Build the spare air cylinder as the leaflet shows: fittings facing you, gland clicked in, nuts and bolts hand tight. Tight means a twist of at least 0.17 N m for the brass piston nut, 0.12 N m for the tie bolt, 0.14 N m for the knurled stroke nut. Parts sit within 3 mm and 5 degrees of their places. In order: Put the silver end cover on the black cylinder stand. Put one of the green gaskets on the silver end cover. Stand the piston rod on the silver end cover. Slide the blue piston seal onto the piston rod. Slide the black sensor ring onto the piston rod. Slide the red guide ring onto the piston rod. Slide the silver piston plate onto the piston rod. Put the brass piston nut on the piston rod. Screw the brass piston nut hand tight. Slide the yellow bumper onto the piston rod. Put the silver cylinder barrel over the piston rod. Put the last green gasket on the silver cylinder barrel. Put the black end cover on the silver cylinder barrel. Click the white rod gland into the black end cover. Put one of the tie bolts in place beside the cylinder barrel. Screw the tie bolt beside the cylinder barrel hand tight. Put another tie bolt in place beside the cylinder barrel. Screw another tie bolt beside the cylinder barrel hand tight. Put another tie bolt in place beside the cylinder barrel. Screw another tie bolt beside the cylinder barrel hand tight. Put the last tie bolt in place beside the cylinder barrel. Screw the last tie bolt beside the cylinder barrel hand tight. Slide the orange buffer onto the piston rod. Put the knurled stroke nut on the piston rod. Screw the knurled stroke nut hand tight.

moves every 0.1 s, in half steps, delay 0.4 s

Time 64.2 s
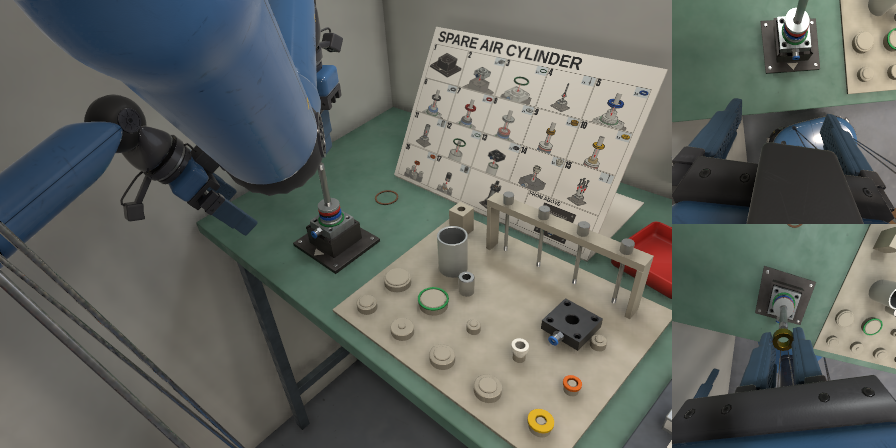C538 R475609436500600500593500463022e476560356 L442624420545587522545500411094e375572337

R500530498
R500526498
R500530498
R500536500
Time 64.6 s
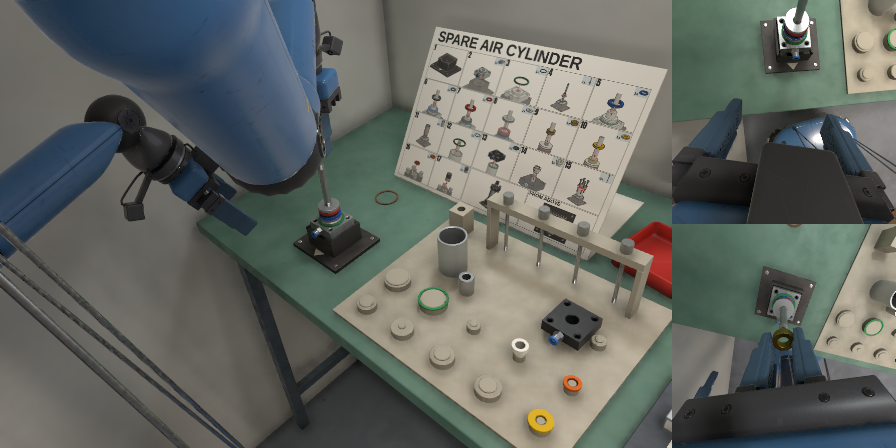C538 R475613436500600499593499463022e475560356 L442624420545587522545500411094e375572337

R500550500
R500560500
R500562500502500500500
R500554500
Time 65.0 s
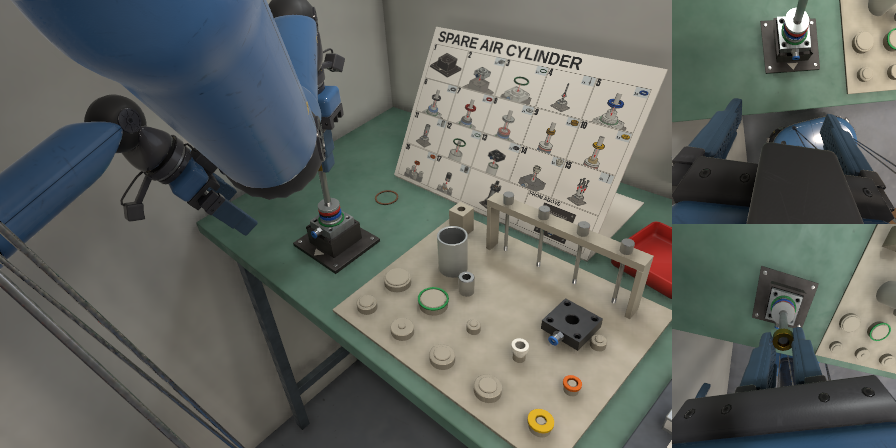C538 R475620436500600499593499463022e475561356 L442624420545587522545500411094e375573337

R500538500
R500524500
R500512500
hold
